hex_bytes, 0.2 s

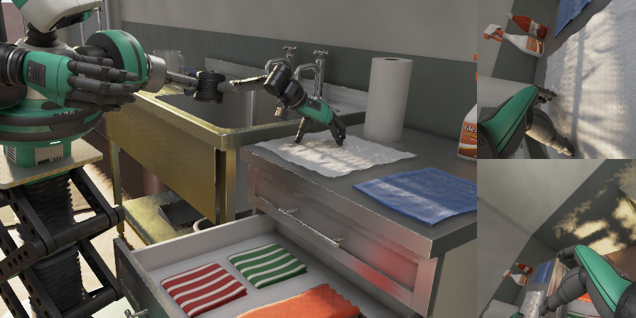R -195 107 713, 83 12 55, 54 12 -84, 96, tips 15 -12 123, 21 106 124, 4 106 125, -13 107 122, -28 104 102. L 230 357 1160, 14 89 44, -98 5 21, 96, tips 15 12 123, 21 -106 124, 4 -106 125, -13 -107 122, -28 -104 102. Camera 651, 0 34 94, 100 -1 0

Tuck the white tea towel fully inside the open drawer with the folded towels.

80080080080080080000080080080080080080080080080080080080080080080081F804839800800800000800800800800800800800800800800800800800800800
